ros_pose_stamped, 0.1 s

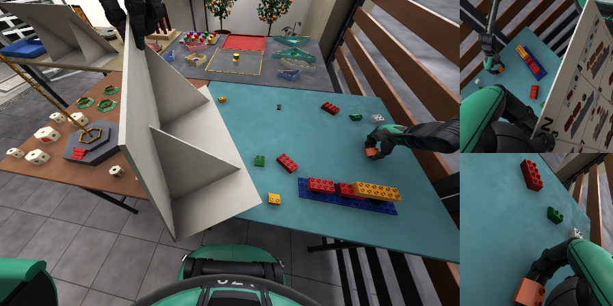R 491 -462 797, -2 -17 -99, 99 -14 0, 30, tips 15 21 124, 23 66 125, 7 66 125, -11 43 56, -22 41 51. L 406 143 1150, 4 17 -98, 24 96 17, 0, tips 25 -41 124, 23 -54 127, 5 -43 120, -10 -43 56, -22 -42 51. Base. Head 3 44. Camera 163 4 1225, 57 4 -82, 5 -100 -1
right_pose: {position: {x: 0.4913, y: -0.4622, z: 0.7974}, orientation: {x: 0.753, y: 0.653, z: -0.065, w: 0.056}}
right_gripper: {position: 0.0297}
right_thumb: {thumb_x: 0.0147, thumb_y: 0.0213, thumb_z: 0.1242}
right_index: {index_x: 0.0235, index_y: 0.0660, index_z: 0.1254}
right_middle: {middle_x: 0.0069, middle_y: 0.0660, middle_z: 0.1254}
right_ring: {ring_x: -0.0105, ring_y: 0.0432, ring_z: 0.0557}
right_little: {little_x: -0.0220, little_y: 0.0414, little_z: 0.0509}
left_pose: {position: {x: 0.4061, y: 0.1428, z: 1.1500}, orientation: {x: 0.122, y: 0.989, z: 0.086, w: 0.011}}
left_gripper: {position: 0.0000}
left_thumb: {thumb_x: 0.0249, thumb_y: -0.0409, thumb_z: 0.1240}
left_index: {index_x: 0.0235, index_y: -0.0536, index_z: 0.1266}
left_middle: {middle_x: 0.0055, middle_y: -0.0427, middle_z: 0.1199}
left_ring: {ring_x: -0.0105, ring_y: -0.0434, ring_z: 0.0557}
left_little: {little_x: -0.0220, little_y: -0.0415, little_z: 0.0512}
base: {forward: 0.0000, left: 0.0000, turn_left: 0.000}
head: {pan: 0.052, tilt: 0.768}

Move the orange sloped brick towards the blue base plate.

right_pose: {position: {x: 0.4910, y: -0.4633, z: 0.8009}, orientation: {x: 0.753, y: 0.653, z: -0.065, w: 0.057}}
right_gripper: {position: 0.0330}
right_thumb: {thumb_x: 0.0152, thumb_y: 0.0199, thumb_z: 0.1242}
right_index: {index_x: 0.0235, index_y: 0.0690, index_z: 0.1254}
right_middle: {middle_x: 0.0069, middle_y: 0.0684, middle_z: 0.1254}
right_ring: {ring_x: -0.0103, ring_y: 0.0427, ring_z: 0.0557}
right_little: {little_x: -0.0214, little_y: 0.0409, little_z: 0.0518}
left_pose: {position: {x: 0.4058, y: 0.1427, z: 1.1510}, orientation: {x: 0.122, y: 0.989, z: 0.086, w: 0.011}}
left_thumb: {thumb_x: 0.0080, thumb_y: -0.0670, thumb_z: 0.1107}
left_index: {index_x: 0.0208, index_y: -0.0402, index_z: 0.1215}
left_middle: {middle_x: 0.0041, middle_y: -0.0338, middle_z: 0.1132}
left_ring: {ring_x: -0.0103, ring_y: -0.0429, ring_z: 0.0558}
left_little: {little_x: -0.0212, little_y: -0.0406, little_z: 0.0520}
base: {forward: 0.0000, left: 0.0001, turn_left: 0.000}
